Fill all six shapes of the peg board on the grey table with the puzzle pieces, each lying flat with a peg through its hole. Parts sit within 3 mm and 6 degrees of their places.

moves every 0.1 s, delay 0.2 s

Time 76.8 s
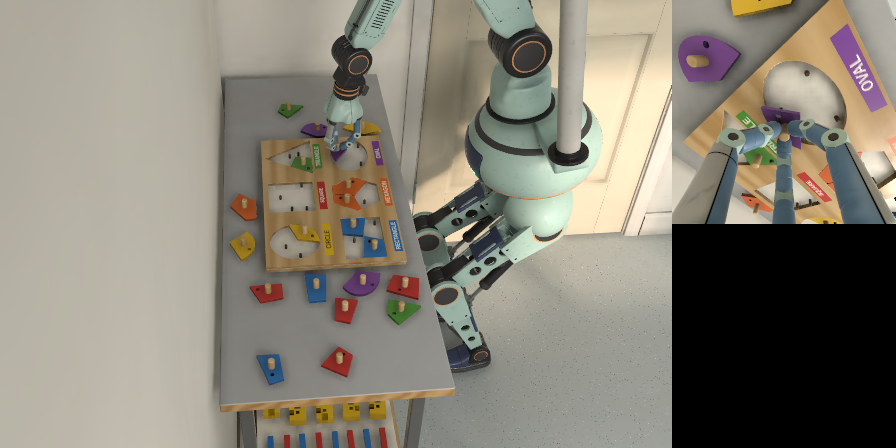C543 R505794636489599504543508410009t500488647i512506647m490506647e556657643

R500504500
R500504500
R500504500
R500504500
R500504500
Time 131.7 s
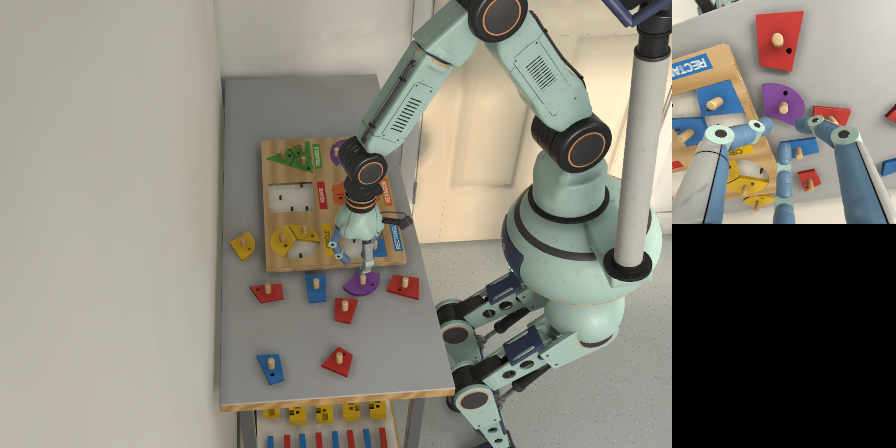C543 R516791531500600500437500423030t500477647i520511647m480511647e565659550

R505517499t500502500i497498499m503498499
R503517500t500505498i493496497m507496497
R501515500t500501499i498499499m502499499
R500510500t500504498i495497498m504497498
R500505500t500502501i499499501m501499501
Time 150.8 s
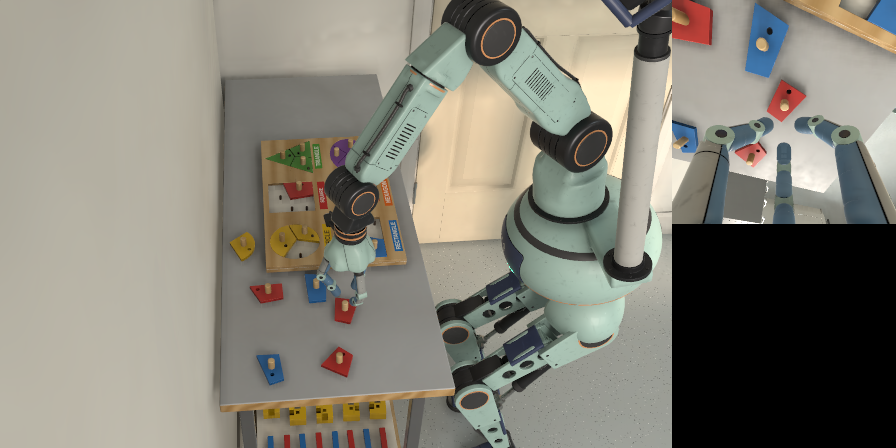C543 R511788508500600500600500492029t500478647i520511646m480511647e562663541

R498508504
R497515507
R497518508
R497517507t500504500i496498500m503498500
R498517504t500503499i496498499m505497498
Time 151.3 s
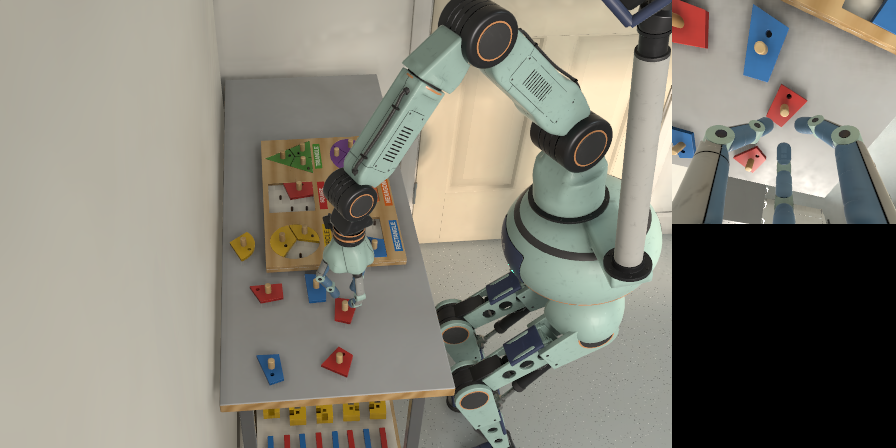C543 R510794511501600499600499492029t500478647i520511646m480511647e559666540

R499516501t500503500i497499500m503498500
R500512500t500503499i497499499m504498499
R500508500t500503501i497498501m503499501
Rt500504500m504498500
Rt500504500i497498500m504498500
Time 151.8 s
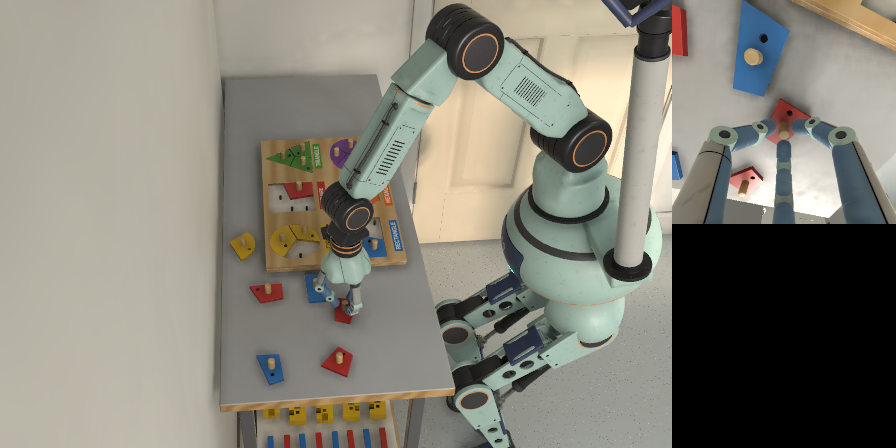C543 R509801512501600500600499492019t500482646i516509646m485509646e555670539

Rt500505500i495497500m504497500
Rt500504500m504497500
Rt500500501i499500500m502499500
Rt500503498i496498497m504498497
Rt500505496i493496495m507496495
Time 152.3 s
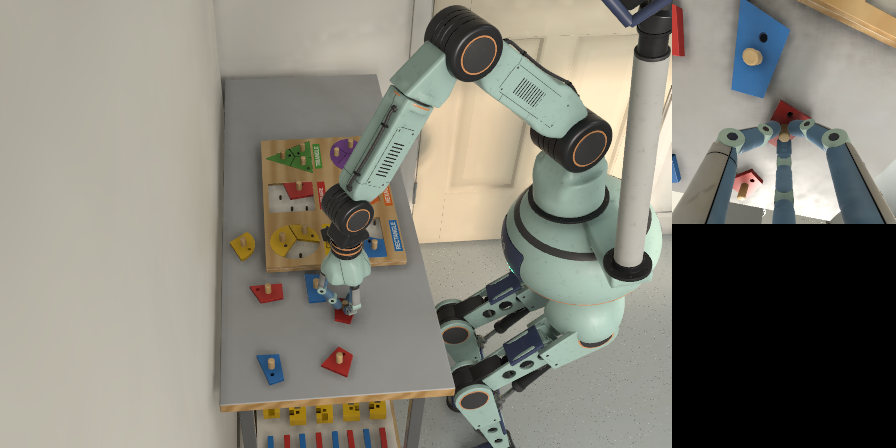C543 R509801512500600499600500492010t500487647i512507647m489506647e555670539

Rt500504497i494496496m505497496
R500496500t500503499i496497498m504498498
R500490500i496498498
R500484500
R500480501
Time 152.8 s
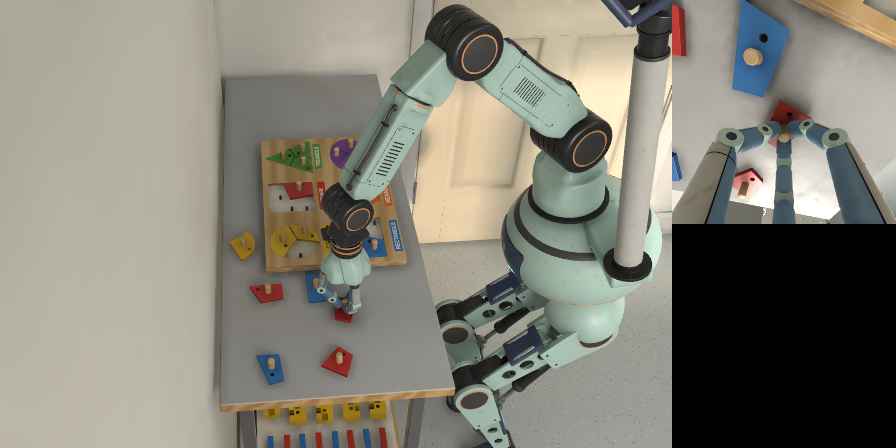C543 R509799512501600500600499492009t500487646i512506646m490506646e556669540

R498478505501504500500
R495480510500509500500m504497498
R491486519500517500500t500504498i495497498
R487491528500526500500m505497498
R483495537500534500500
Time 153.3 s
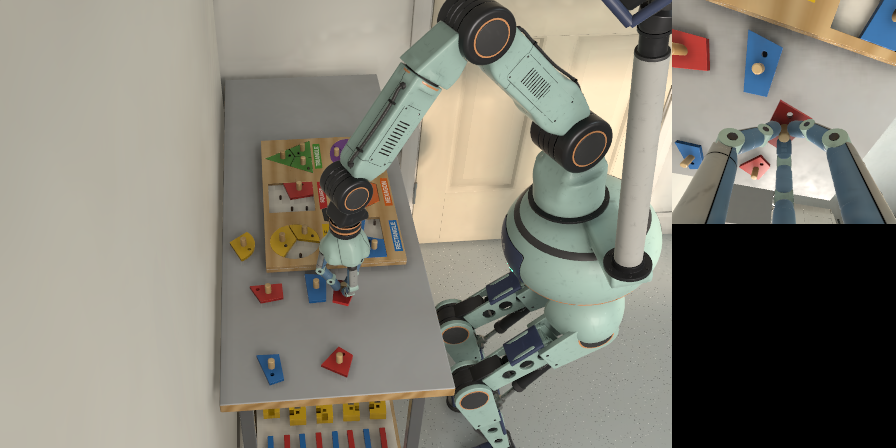C543 R507789516500600500597500478009t500487646i511507646m490506646e561664544

R480498542500539500500t500504498i494496497m506497497
R479500544500541500500t500505498m506496497
R479500544501541500500
R479500544501541500500
R479501544500540500500
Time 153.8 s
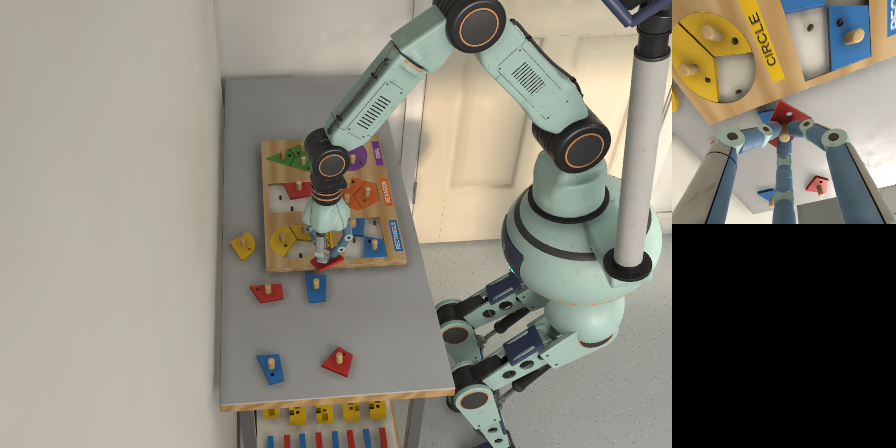C543 R497788539500600499558499418009t500488646i511506646m490506646e558664554

R478500544500541500500
R479500544501541500500
R479500545501541500500
R479500545501541500500
R479500544500541500500
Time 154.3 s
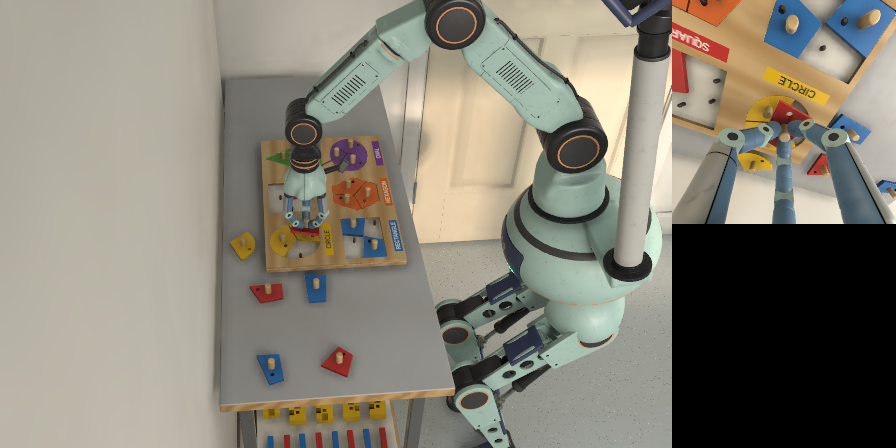C543 R486788564500600499483499401009t500488646i511506646m490506646e552669564

R479500544500541501500
R479500544501541501500
R480500544501540500500
R482502539500536500500
R485504532500530500500
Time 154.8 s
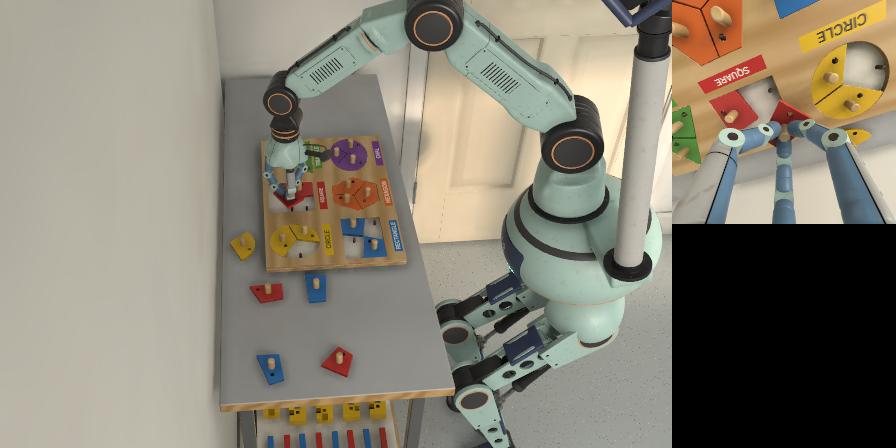C543 R475788588500600500419500442009t500488646i512506646m490506646e546676575

R489509523501521500500
R493513514501513501500
R497512505
R499508501
R500504500500500500500
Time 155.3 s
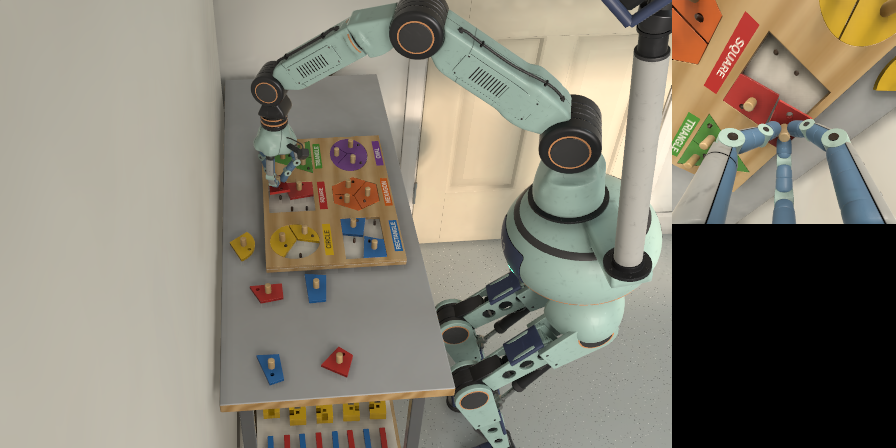C543 R470793599500600500404500473009t500488646i512506646m490506646e542684580

hold
hold
hold
R500502500500501500500
R500503500500502500500
R500505500500502500500
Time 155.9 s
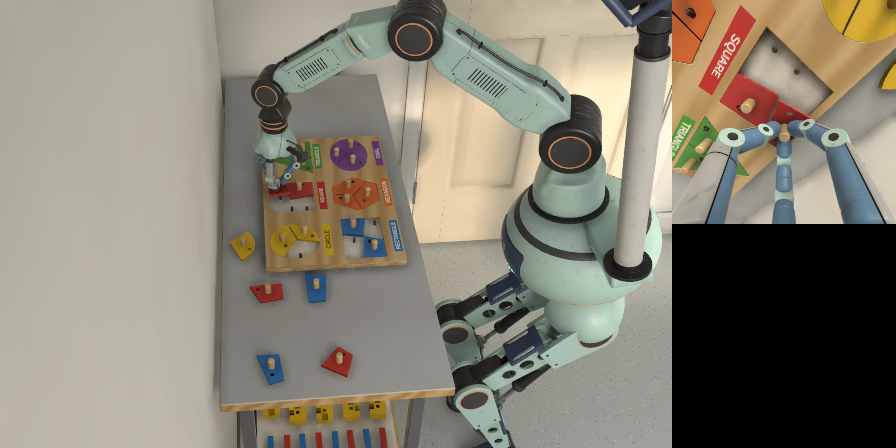C543 R470794599500600500403500474009t500488646i512506646m490506646e541685580

R500506500
R500505500
R500504500
R500504500
R500504500
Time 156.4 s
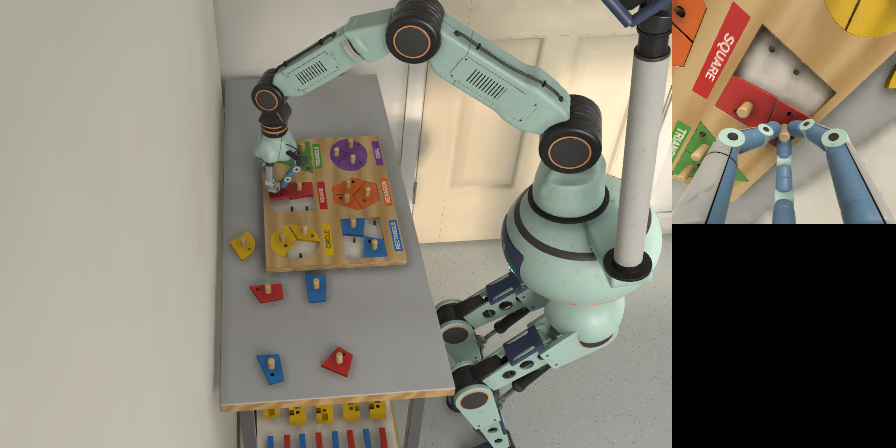C543 R470797599500600500403500476009t500488646i512506646m490506646e540686581

R500504500
R500504501
hold
hold
hold
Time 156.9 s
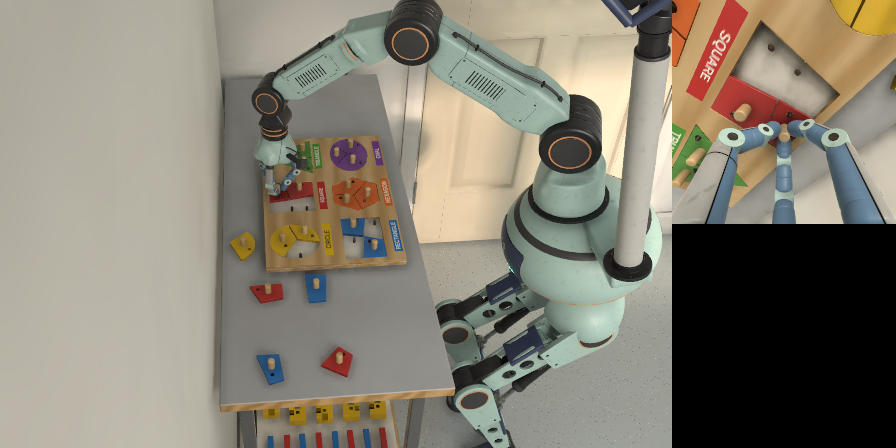C543 R470799600500600500403500476010t500487646i512507647m490506647e540687581

Rt500502499i497498499m503498499
Rt500499500i499500500m501500500
Rt500498500i502501500m498501500
Rt500496500i504502500m496502500
hold
Ri502501500m497502500
Rt500499500m498501500
Rt500499500
R500497500
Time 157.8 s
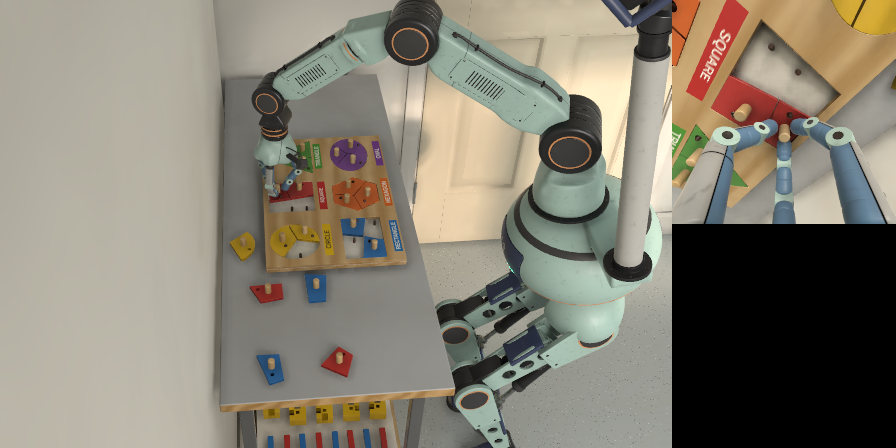C543 R470799600500600500403500476018t500483646i515508647m485509647e540687581

R500492500
R500486500t500495500i504503500m495503500
R500481500
R499480497
R497484491500501501500i502501500
R491490479500501502500
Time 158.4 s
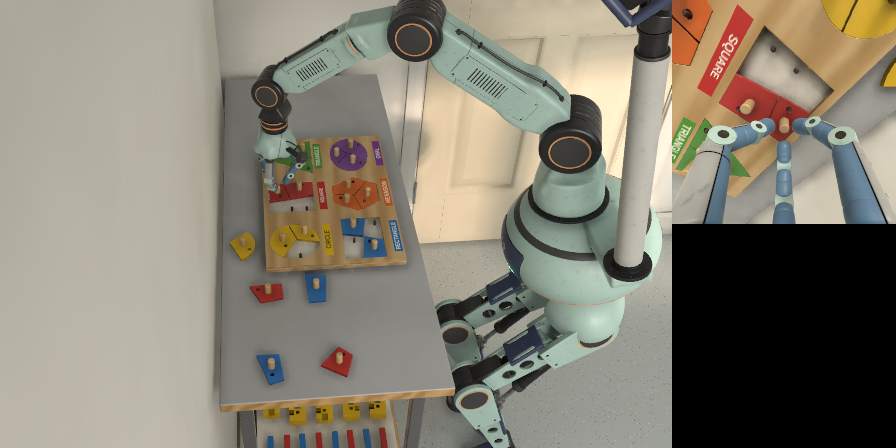C543 R470791599500600500403500476028t500478646i519511647m481511647e542683580

R486496466500502502500
R482500454500503503500
R478500443499503504500
R478500444499503504500
R480500449499503504500
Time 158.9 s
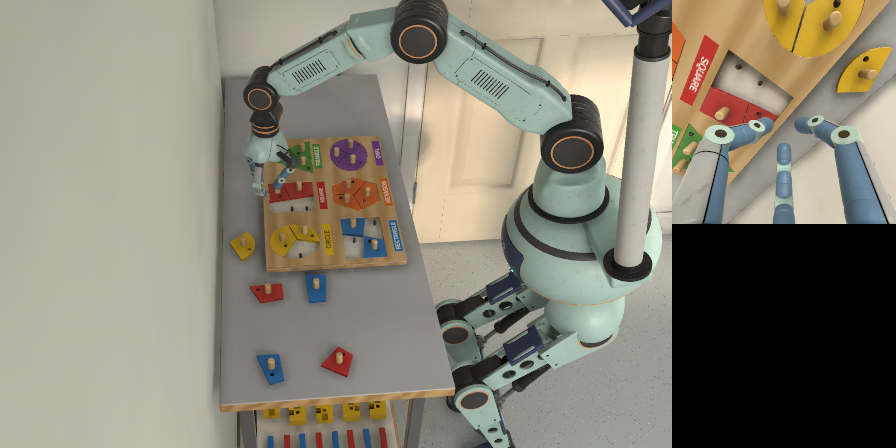C543 R463788582496600500402496479029t500477646i520511647m480512647e540684571

R484500460499502504500
R490500475
R495500486499501501500
hold
hold
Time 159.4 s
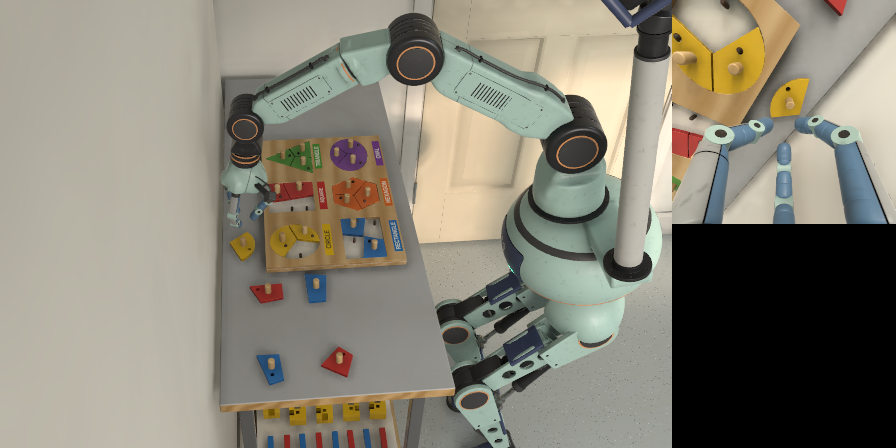C543 R454788561490600499402490483029t500477646i520511647m480512647e538688563

hold
R501508497
R503516494
R503519494500500501500
R502517495t500504500i497498500m504498500
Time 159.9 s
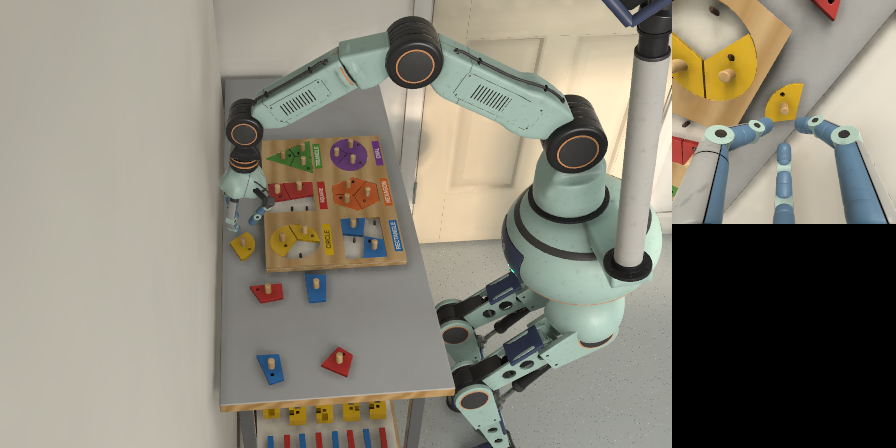C543 R454792559490600499402490484029t500477646i520511647m480512647e537689562

R501517497t500503499i496497498m504497498
R499517499t500503500i497498500m503498500
R498512500t500502499i497498499m503498499
R499507500t500503501i498499501m502499501
Rt500504501i497498501m503498501
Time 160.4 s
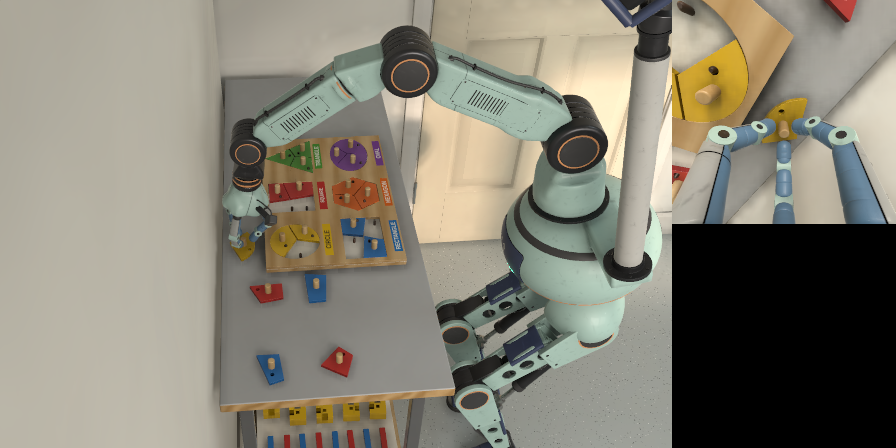C543 R454801558489599499402489484020t500482646i516509646m484509646e535693561

Ri497498501m503498501
Rt500505500i495498500m504498500
Rt500506500i495497500m505497500
Rt500506500i495497500m505497500
Rt500502498i497498498m503498498
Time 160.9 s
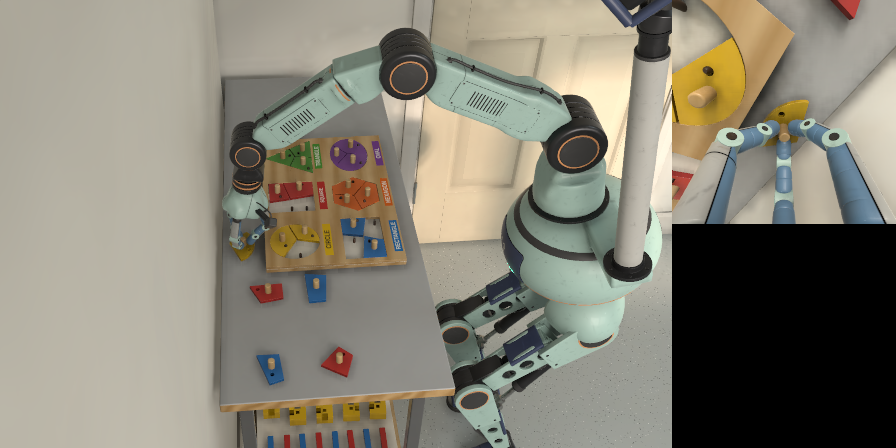C543 R454801558489599499402489484010t500487648i511506648m488507648e535693561

Rt500505496i493496495m507496495
Rt500506496i492495494m508496494
R500496500i492496496m507496496
R500490500
R500484500
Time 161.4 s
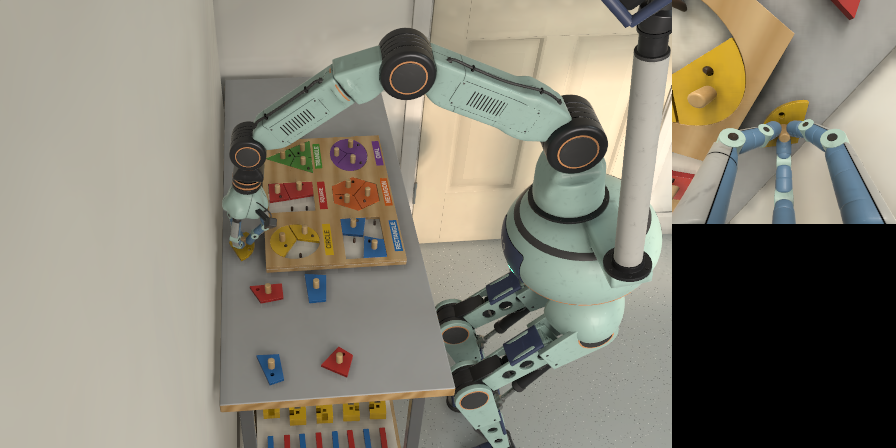C543 R454801558489599499402489484008t500488646i511506646m489506646e535693561

R501480500
R505478500500504500500
R512480498499510499500
R522485496499518499500
R532491495500527499500
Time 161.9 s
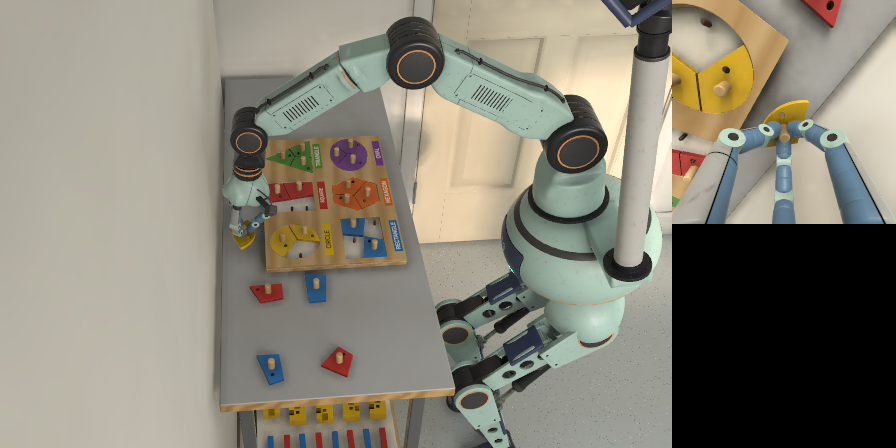C543 R457790557489599499401489491009t500488646i511506647m489506646e539685561

R542496493500535499500
R547499491499539498500
R545501492499538498500
R537504494500532498500
R526509496500522498500
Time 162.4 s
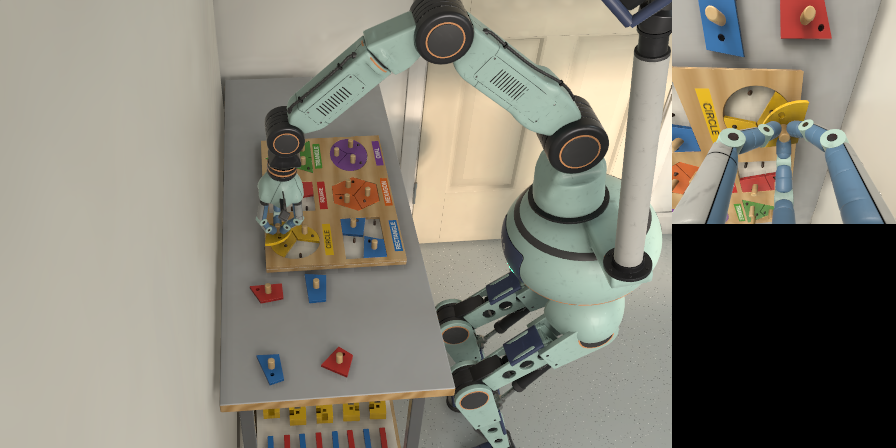C543 R479788553492600504414491551009t500488646i511506647m489506646e550671558

R516512497500514499500
R507512499
R502509500500502499500
R500505500
hold
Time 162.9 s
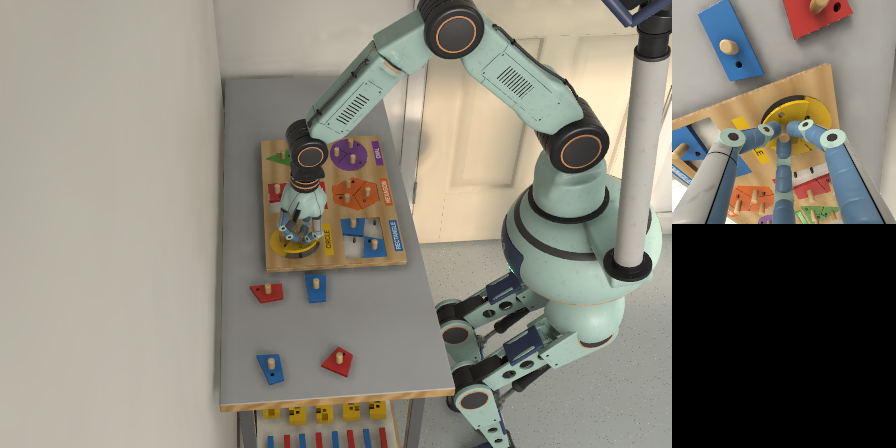C543 R487794552495600506429492570009t500488646i511506647m489506646e551670557

R500500500
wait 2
R500501500500500501500
R501503500500500502500
R501505500
R500505500
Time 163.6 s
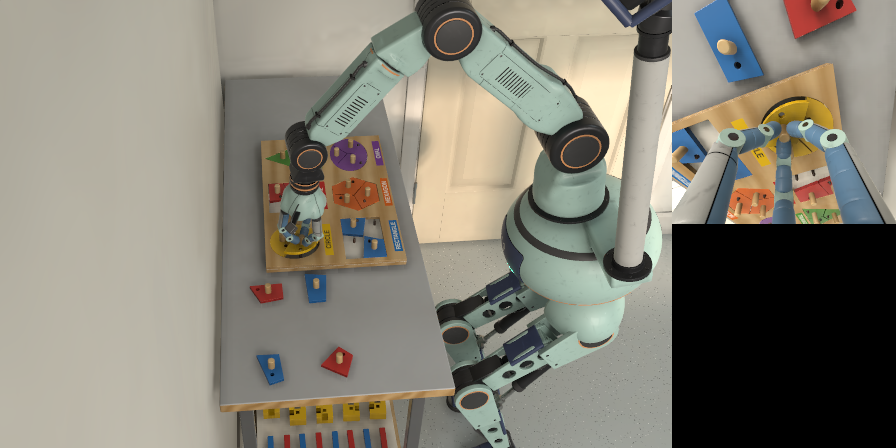C543 R487794552494600506429492570009t500488646i511506647m489506646e551670557

R499505500
R499504500
R500504500
R500504500
R500504500
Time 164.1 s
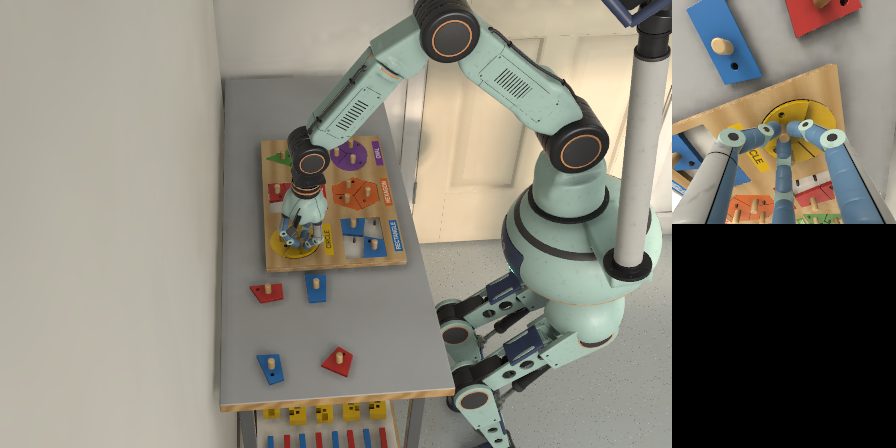C543 R486797552494600506429491570009t500488646i511506647m489506646e550671556

R500503500
R500502500
hold
hold
Rt500503499i496498498m503498499
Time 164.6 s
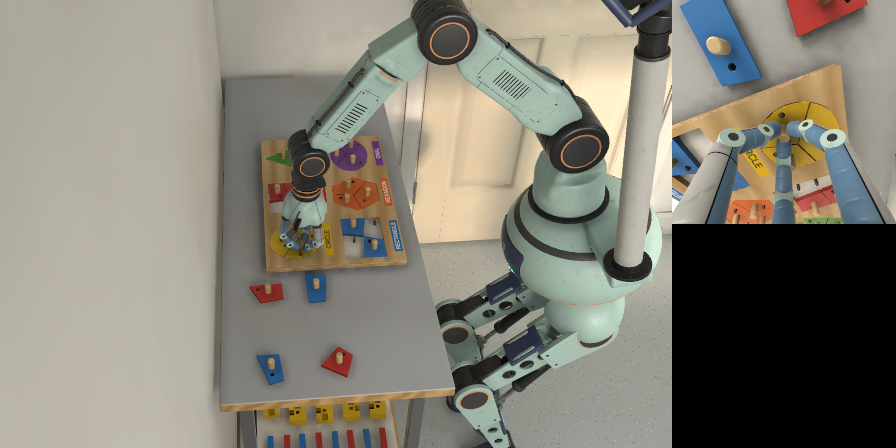C543 R487798552494600506429491570010t500487647i511506647m489506647e549672556

Rt500501500i499500500m501500500
Rt500498500i502501500m498501500
Rt500496500i504502500m496502500
R500501500t500496500
Rt500497500i503502500
Rm499501500
hold
R500497500t500499500
R500493500
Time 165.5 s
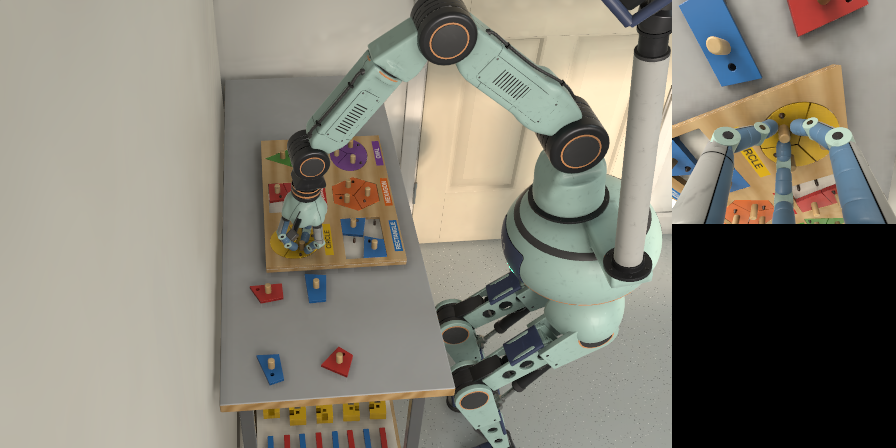C543 R487799552494600506429491570019t500483647i515509647m485508647e549672556

R500487500t500495500i504502500m495503500
R500481500t500495500
R499481498500499500500
R497484495500495500500i502501500
R493491490500488499500
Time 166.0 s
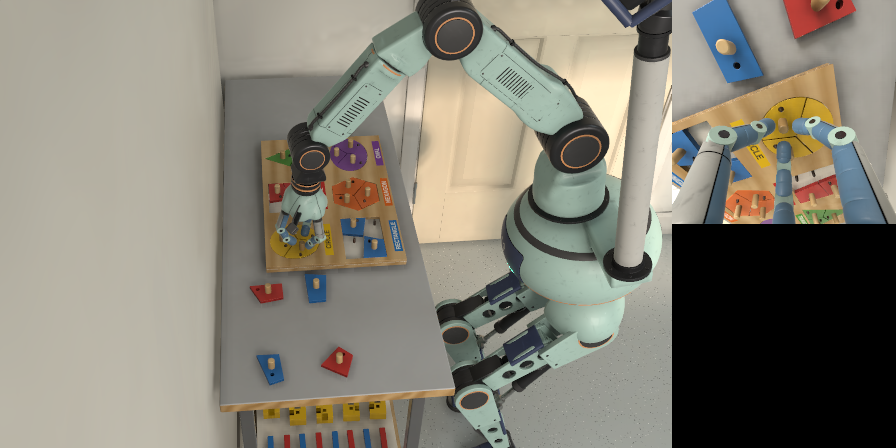C543 R487792552493600506429491570027t500478647i518511647m481511647e553668557

R488496484500481498500
R483500477500474497500
R480501471500468497500
R478500469500464497500
R478500469500464497500
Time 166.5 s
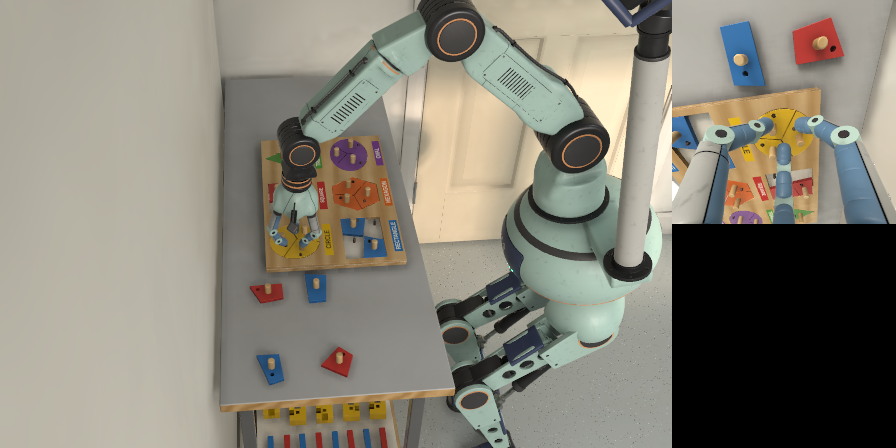C543 R480789543495600504409494541030t500477647i520511647m480511647e549673553

R479500471499466497500
R482500474498471497500
R487500481498478498500
R492501488499485499500
R495500493500492500500
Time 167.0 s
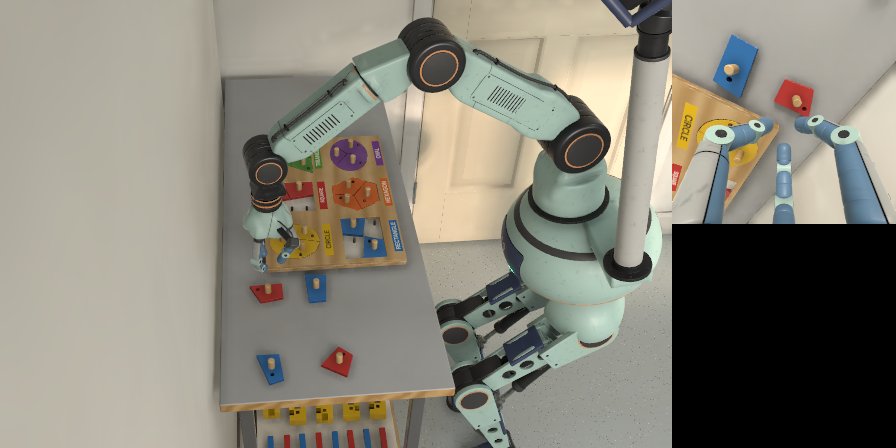C543 R469789528500600500402500481030t500477647i520511647m480512647e542684547

hold
hold
hold
hold
R503508498
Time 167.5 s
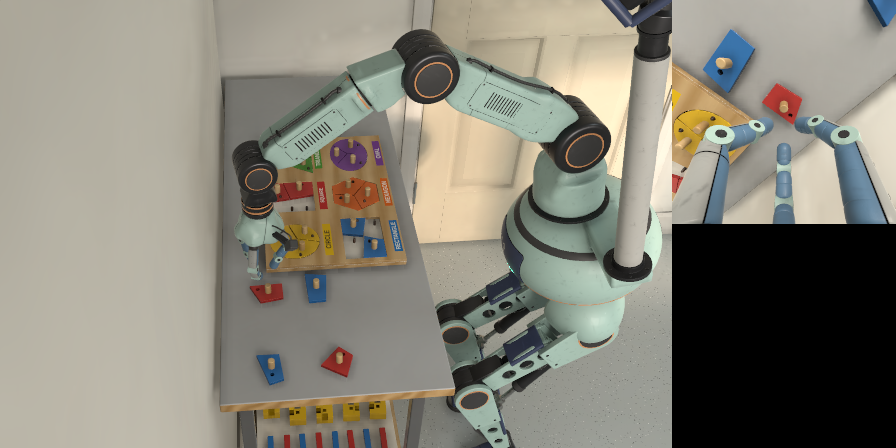C543 R467789525500600500404500471030t500477647i520511647m480511647e541685546

R505515496
R505518495
R505518496499500500500t500504500i496498500m504498500
R504518498t500504499i495497498m505497498
R501516499t500503500i497498500m503498500
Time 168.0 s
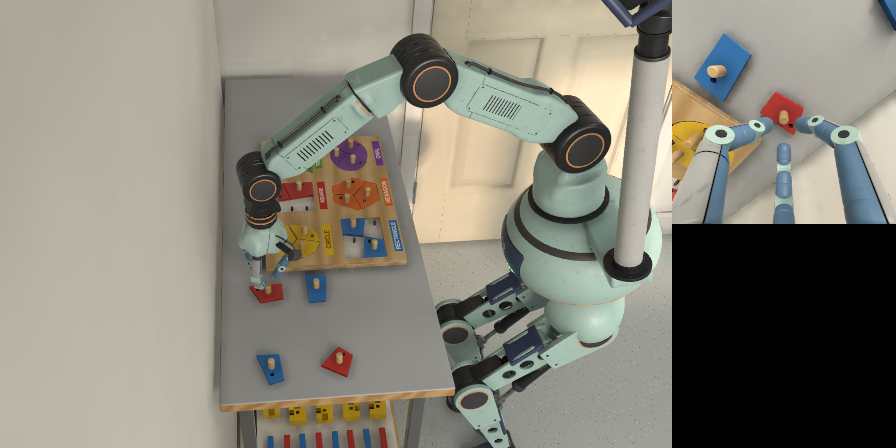C543 R469796523500600500404500471028t500478647i519511647m481511647e540687545

R500512499t500503499i496498498m504498498
R500507500t500504501i497499501m503499501
R500504500i497498501m503498501
Rt500504501i497498501m502498501
Rt500506500i495497500m504497500
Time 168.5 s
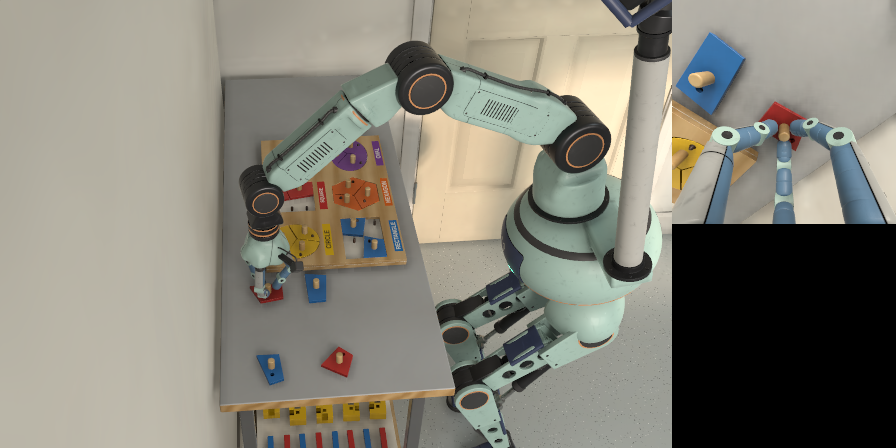C543 R470801523500600499404500471016t500484647i514508647m486508647e539690544

Rt500506500i495497500m505497500
Rt500501500i499499500m505497500
Rt500504497i495497497m504498497
Rt500506496i492496495m506497495
R500499500t500506497i494497496m505498496
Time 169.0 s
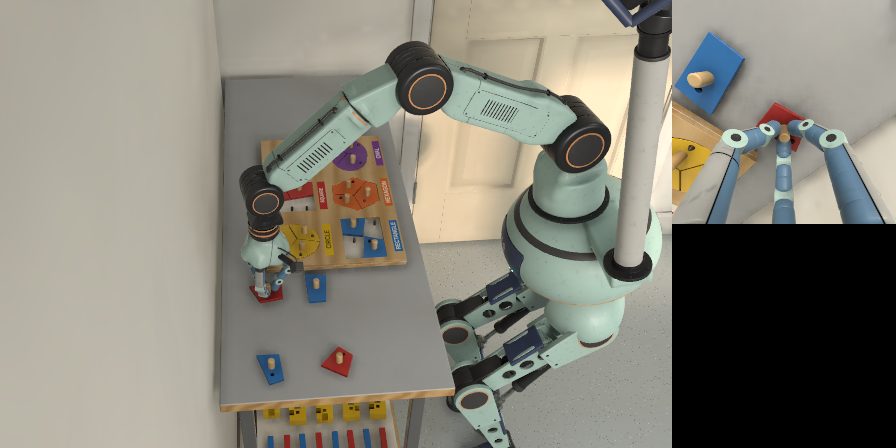C543 R470801523500600499404500471010t500487648i511506648m489506648e539690544

R500495500t500505498
R500491500i495496497
R500485500t500504498m505497498
R500479500
R500478503500504500500
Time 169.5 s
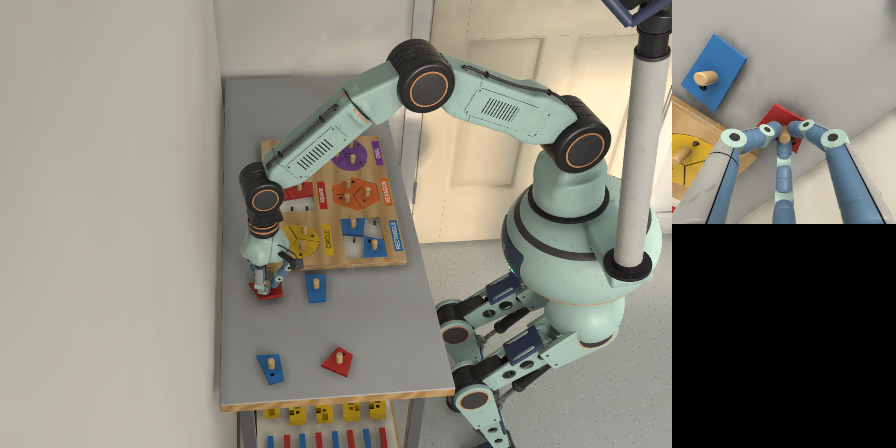C543 R470798523500600499404500471009t500488647i511507647m489507646e540688545

R501481507500509500500
R500485513500518500500
R501491519500527499500
R501496524500534499500
R501499528500540500500t500505498i494496497m505497497
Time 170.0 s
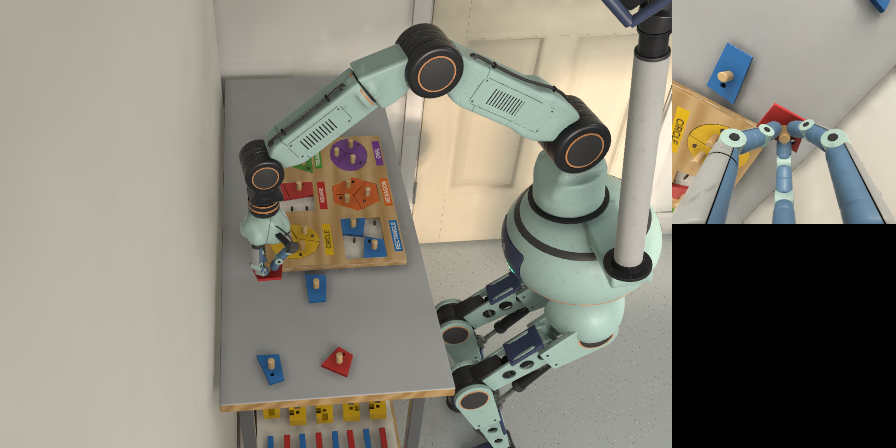C543 R470788529500600499400500497009t500488647i511506647m489507647e543682548

R501500530500542500500i493496497m506496497
R501499530500542500500t500506497i492495496m507496496
R501500529501542500500
R501500529501542500500
R502500530500543500500
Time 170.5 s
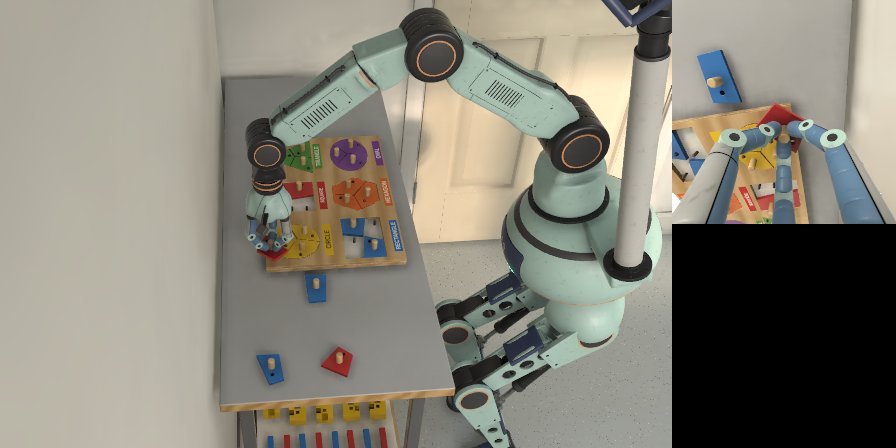C543 R471788546500600500433500574008t500488647i511506647m489506646e544679555

R501500529500542500500
R501500529500543500500
R501500529500542500500
R501500529501541500500
R502500529501542500500
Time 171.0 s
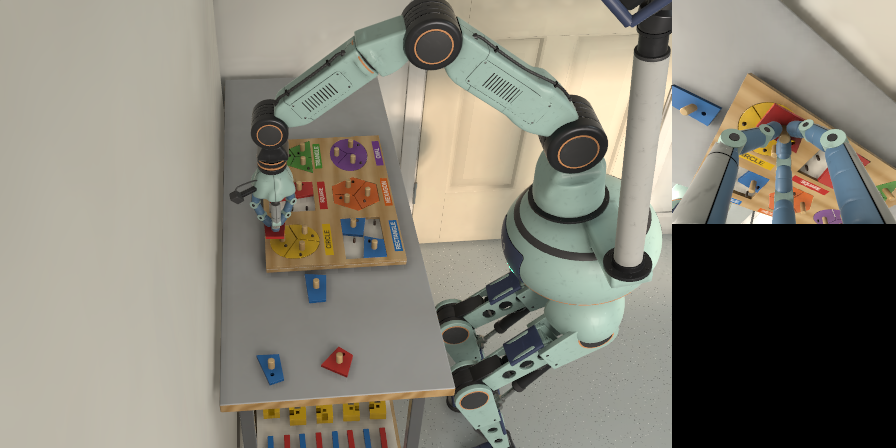C543 R472788560500600499499501600008t500488647i511506647m489506646e545677562

R502500529500542500500
R501500529500542500500
R501500529500541500500
R501500529501541500500
R501501526501537500500
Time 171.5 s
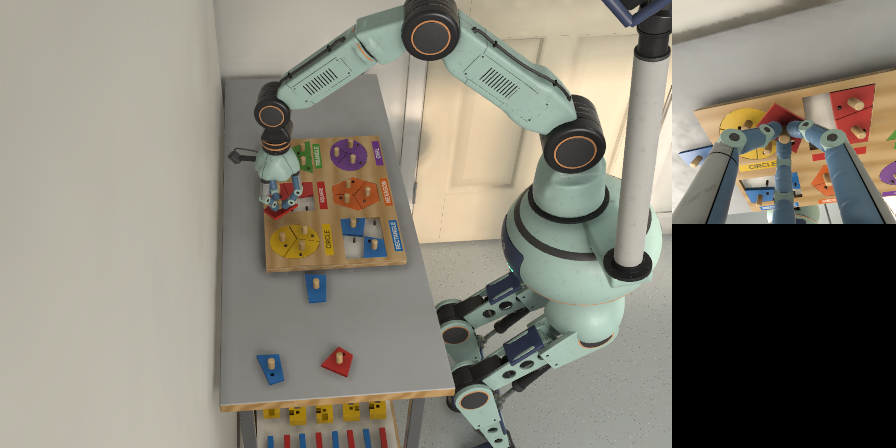C543 R473788576500600500571500571008t500488647i511506647m489506646e545677569

R501504521500531500500
R501509514500522500500
R500512509501513500500
R500512504501506500500t500505498i493496496m505496497
R500509501t500504499i495497497m504497498
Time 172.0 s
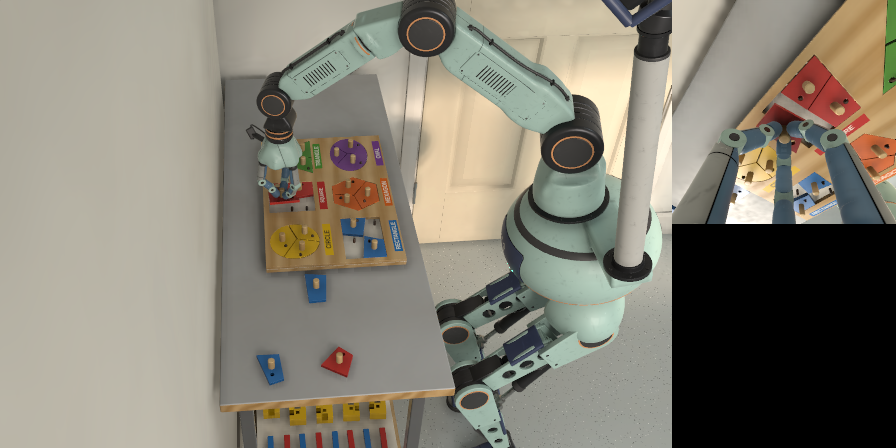C543 R474792586500600500596500527008t500488647i511506647m489506646e544679574

hold
R500501500t500504498
hold
hold
R500502500499499501500
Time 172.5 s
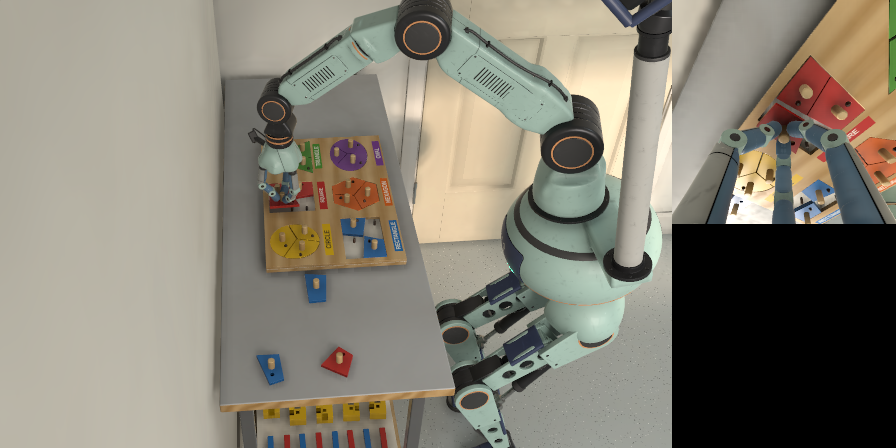C543 R474794587500600501597500525009t500488647i511506647m488506646e543680574

R500503500498498502500
R500505501
R500506500
R500506500
R500505500
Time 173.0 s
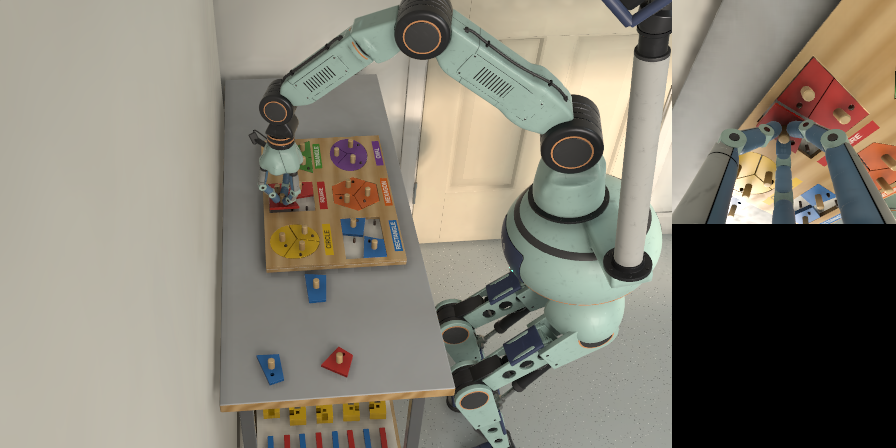C543 R474796587498600499596502527009t500488647i511506647m488506646e543680575

R500504500
R499504500
R499504499
R499504499
hold
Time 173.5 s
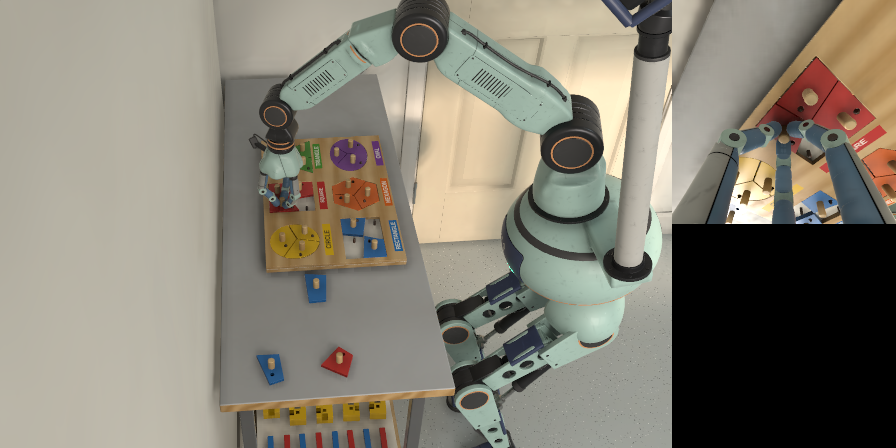C543 R474798587498600499596502527009t500488647i511506647m488506646e542682575

hold
Rt500503499i496497498m504498498
Rt500501499i499499499m502499499
Rt500499500i501501500m499500500
Rt500497500i503502500m497501500
Rt500495500i504502500m496502500
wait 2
Rm498501500
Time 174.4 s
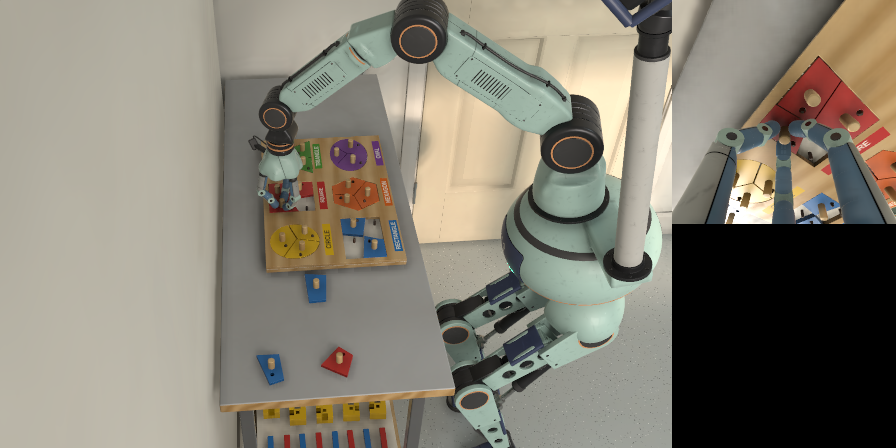C543 R473799587498600499596502527016t500484647i514508646m486508646e542682575

R500499500
R500495500
R500490500t500494500i504503500m496502500
R500484500m497502500
R500479500t500496500i504502500
R500480497500496500500m499501500
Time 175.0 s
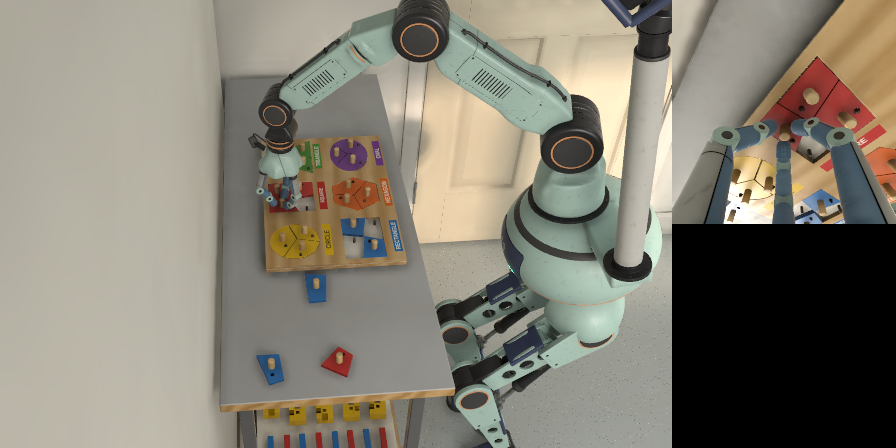C543 R474796587498600499596502527024t500480647i517510646m482510646e543680574

R500486492500490500500
R500493483500482500500
R500499476500474500500
R500500469500465500500
R500500464500459499500
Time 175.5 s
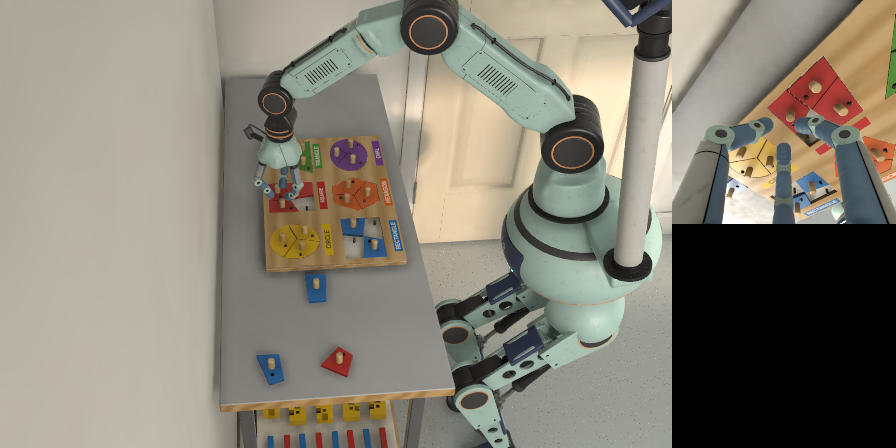C543 R473789580498600499586502551029t500477647i520512647m480511646e545676571

R501500462499457499500
R500500463499458500500
R500500462499457500500
R500500462499457500500
R500500463500457500500
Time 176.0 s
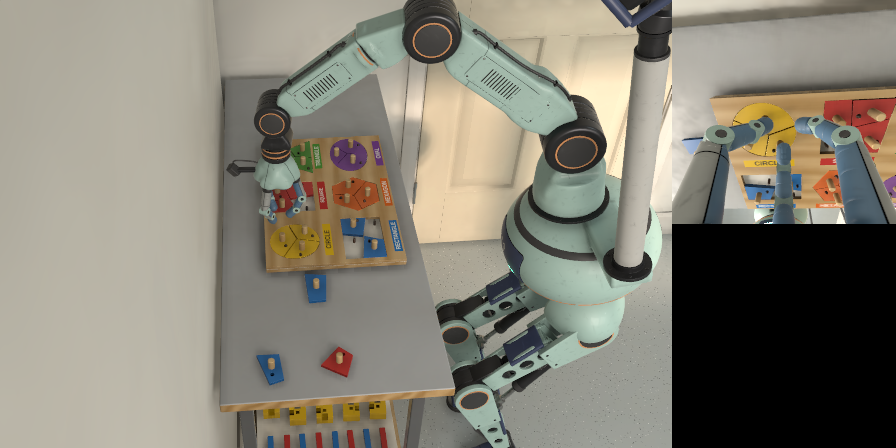C543 R473789562500600498532502595029t500477647i520512647m480511646e545677563

R501500463500457500500
R500500462499457500500
R500500463499458500500
R500501462499457500500
R500500462499458500500
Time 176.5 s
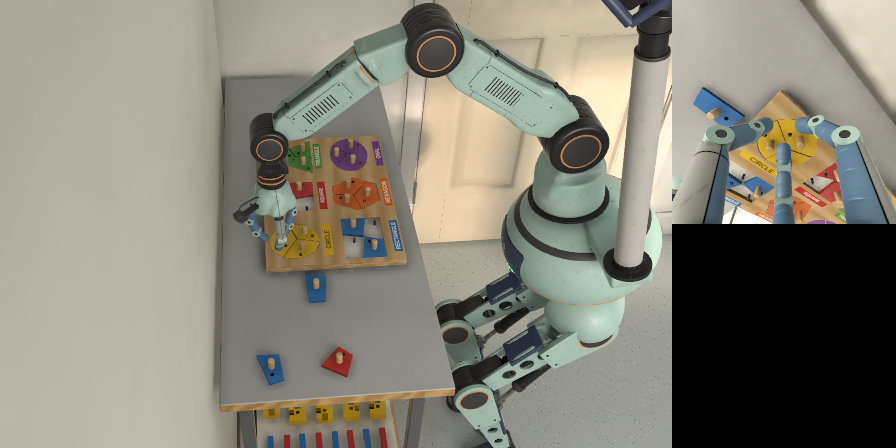C543 R473789539502600498446503584029t500477647i520512647m480511646e544679553

R501500463499458500500
R501500463499458501500
R500500463499458501500
R500500463500457500500
R500500463500458500500
